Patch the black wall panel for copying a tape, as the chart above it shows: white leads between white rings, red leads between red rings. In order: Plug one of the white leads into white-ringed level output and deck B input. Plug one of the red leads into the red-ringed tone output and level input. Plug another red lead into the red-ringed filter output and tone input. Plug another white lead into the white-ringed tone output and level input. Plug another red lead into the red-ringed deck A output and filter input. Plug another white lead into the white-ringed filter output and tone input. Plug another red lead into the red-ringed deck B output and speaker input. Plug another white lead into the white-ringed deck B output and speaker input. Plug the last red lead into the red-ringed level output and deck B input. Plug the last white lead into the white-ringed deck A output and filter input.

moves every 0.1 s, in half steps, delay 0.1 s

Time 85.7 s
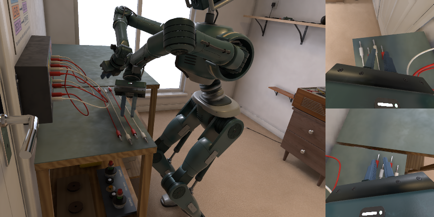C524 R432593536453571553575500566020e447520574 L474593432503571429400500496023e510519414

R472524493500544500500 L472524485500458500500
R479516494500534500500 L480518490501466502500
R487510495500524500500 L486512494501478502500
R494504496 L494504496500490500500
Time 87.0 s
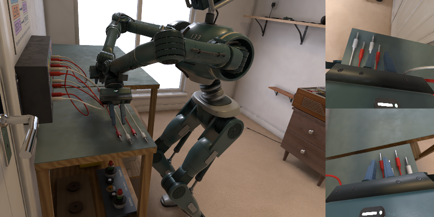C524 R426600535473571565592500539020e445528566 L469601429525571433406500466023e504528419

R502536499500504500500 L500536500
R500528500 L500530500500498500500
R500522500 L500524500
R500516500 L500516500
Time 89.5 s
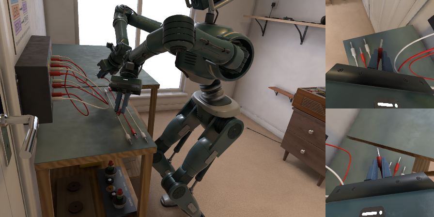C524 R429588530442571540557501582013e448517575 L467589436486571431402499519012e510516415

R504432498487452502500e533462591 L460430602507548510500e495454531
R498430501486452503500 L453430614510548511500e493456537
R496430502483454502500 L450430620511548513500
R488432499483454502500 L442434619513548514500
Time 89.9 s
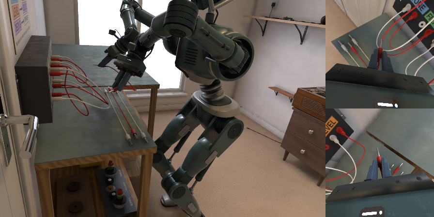C524 R430574529432572511524509597012e454509593 L460574456459572445415491552012e510506421

R465434488483454502500 L428444608513546514500
R439438476485454501500 L411458597511544513500
R410444466485456501500 L393472586511544513500
R394448460485458501500e505514515 L381484576511544513500
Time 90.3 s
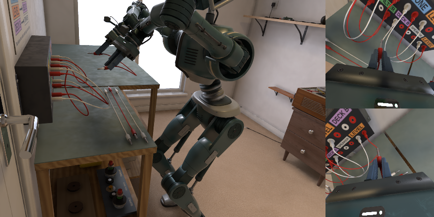C524 R424560527434572479492521597012e463513613 L446562479438571468437479575012e507504428

R398462460487466502500e493506495 L382500560510536511500
R413476462490474503500e484502481 L392514544506528508500
R438500468494484501500e481502476 L409534522505518506500
R456518474496492502500 L420550505
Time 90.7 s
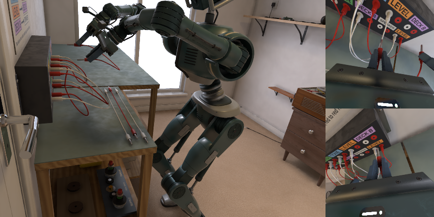C524 R403552519441568457468529590012e463515613 L423561493428568490460471587012e501510434

R471528476500496500500 L430560494501502502500
R477528480 L437556490
R483522484 L453546490
R490516489 L468532493
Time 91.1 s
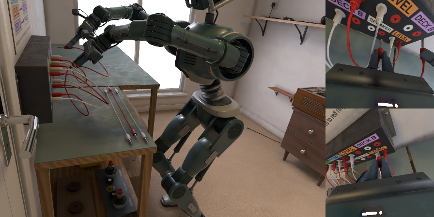C524 R396556514443568453464531588012e459516608 L408572493426567494465469588012e495520439

R496508495 L484518494
hold
R500500500
hold
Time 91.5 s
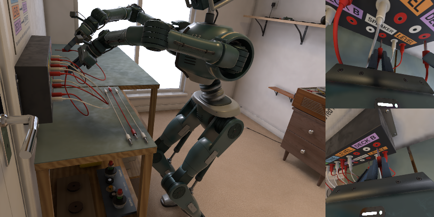C524 R394558513443568453464530588012e458516606 L403576493426567494464469588012e494523441

hold
L500500500
hold
R496500497 L495500498
R491502495 L487502495
R488502493 L481502494
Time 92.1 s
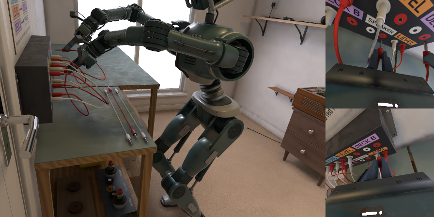C524 R394558513443568453464530588012e458516606 L403576492426567493464469588012e494523441

R483500493498500501500 L481502494
R480500492 L480500492
R478500491 L478500491
R475500490 L474500488
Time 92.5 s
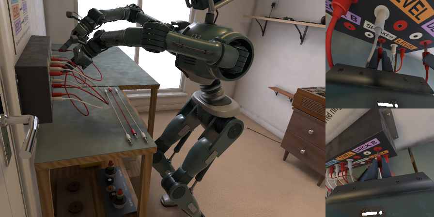C524 R390558511443567453464531588012e456516603 L399576491426567493464469588012e493525443

R472500489 L472500489
R467500487 L469500486
R467500487 L469500486
R464500486 L463500484
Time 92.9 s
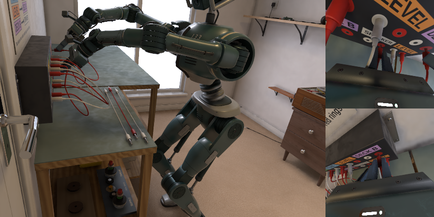C524 R387558510444568453464531588013e455517600 L395576490427568494464470588012e492527445

R465500488 L461502483
R476500492 L469500486
L477500489
hold
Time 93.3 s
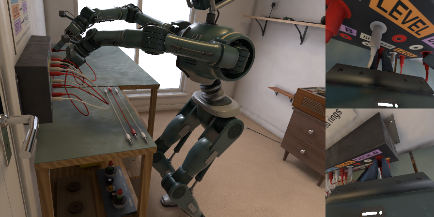C524 R385558509444569453464531588012e453517597 L393576489427569494464470588012e492528447

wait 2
R476500492
hold
L477500489
R484500494 L485500492
R492500497497500504514 L494498496500500504514
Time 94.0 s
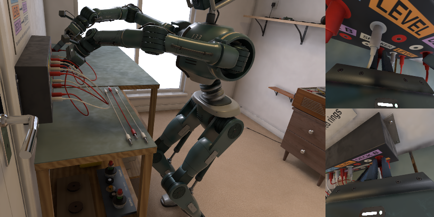C524 R385558509444569453464531588012e453517597 L393576489427569494464470588012e492528447

R495498498 L496498497
R496500497
hold
hold
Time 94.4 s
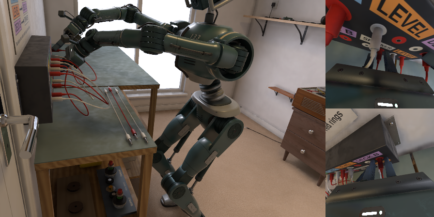C524 R384558508443568453464531588026e453517598 L392576488426567494464469588026e492527446

L500502500
R501500502 L503500501
R506494504 L512492503
R513488509e508490512 L524482504
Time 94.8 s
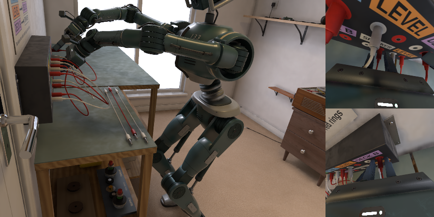C524 R384558508443567453464531588026e454517598 L393576489426567494464469588026e492527446

R524480517e515486522 L546464507
R535472525502500499500 L567446510
R542466531 L582434513501500497500
R546462531502500499497 L589430514501500497494
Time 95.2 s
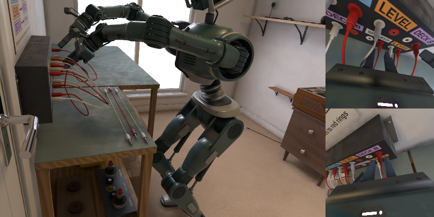C524 R390553512443568453464531588026e457515603 L404567490426567494464469588026e495521440

R553474532501504497500 L594440505498496496500e535438467
R563488534504510498500 L598456490497490495500e536444469
R577512536508522498500 L604482467496480493500e536454469
R593534535510532497500 L611504446494468492500
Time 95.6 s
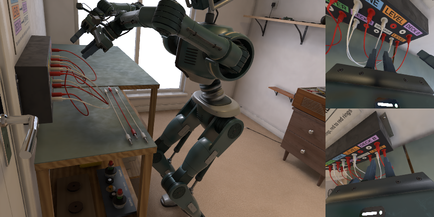C524 R402549519442569457468529590023e462513611 L423556490428569490460471587020e502508433

R602550535512538497500 L617522430493462490500
R605556538513540498500 L618530423492458488500
R595562531514542497500e484474463 L609540413491456486500
R578566522514544497500e470468434 L599548407489454487500
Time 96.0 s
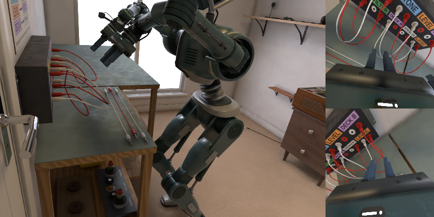C524 R423559527434572480494522597023e464512613 L447561475438572468436478574020e509503425

R553568512515546499500e459472407 L586560398489454487500
R534572506514546497500e455486393 L574570393489454487500
R524572499514546497500 L568574389492452488500
R521572498514546497500 L566574390492452488500
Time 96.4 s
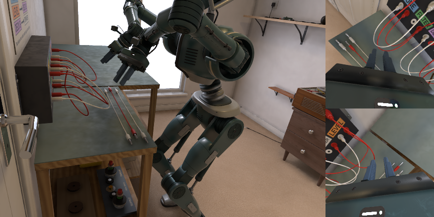C524 R433573530433573509526512596023e457507596 L464573454458573446415488551020e513505419

R521570498514546497500 L564572393492454488500
R520568499513546498500 L560568400490454489500
R515560499510546497500 L547558419493454490500
R506548499508548498500 L531548440494452492500e494530492
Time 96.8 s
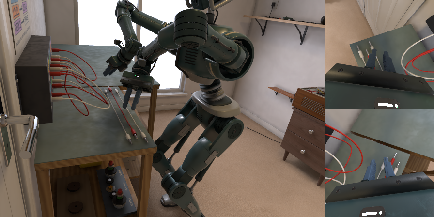C524 R437587529441571538557503582023e449512574 L477588432484572432402497520020e516513410

R498536501504550498500 L514536464497452495500e483526506
R494528501502550499500 L500528482499452498500
R492524502500548500500 L494524492500454500500
R493522499500544500500e498518474 L493522495500458500500
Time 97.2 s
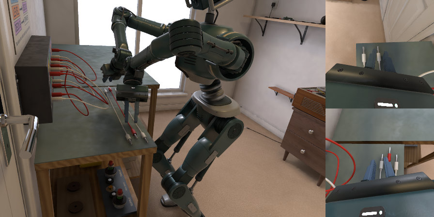C524 R437594529460570558582500557023e447520563 L479595425510571430401500486020e514519410

R494518501500536500500e502502477 L494516496500468500500
R496510500500524500500e504494480 L495510498500478500500
R497504499498512501500e502498490 L497506499500488500500
hold
